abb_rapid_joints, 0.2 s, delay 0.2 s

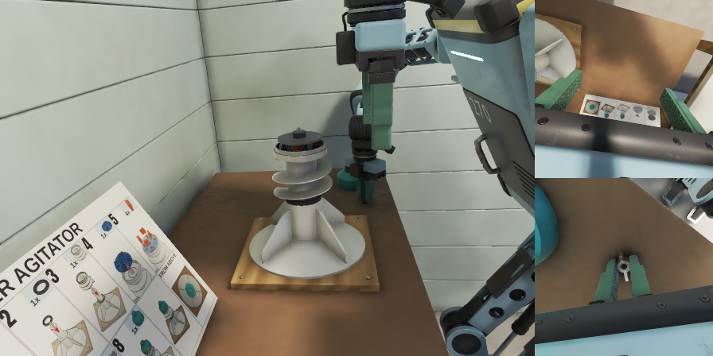R joints 110 69 -129 129 -122 59 -154, 307 -321 16, -1 1 -100, -70 72 1, 17. L joints 11 131 35 131 130 -75 53, 341 265 380, 0 0 -100, 0 100 0, 110. Torso joints 417. Base. Camera 394 762 507, 17 -92 -36, -99 -14 -9
T_ROB_R: MoveAbsJ [109.9,68.8,-128.8,129.1,-122.3,58.6,-154.1], vmax, fine, tool0;
T_ROB_R: g_MoveTo 17.0;
T_ROB_L: MoveAbsJ [11.1,130.7,34.6,130.7,129.6,-75.4,53.2], vmax, fine, tool0;
T_ROB_L: g_MoveTo 110.0;
Set_torso [417.4];
Set_base [0.0,0.0,0.0];

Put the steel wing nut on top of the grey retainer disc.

T_ROB_R: MoveAbsJ [113.6,70.9,-126.6,132.3,-117.9,62.9,-155.0], vmax, fine, tool0;
T_ROB_R: g_MoveTo 0.0;
Set_base [0.2,-0.1,0.0];
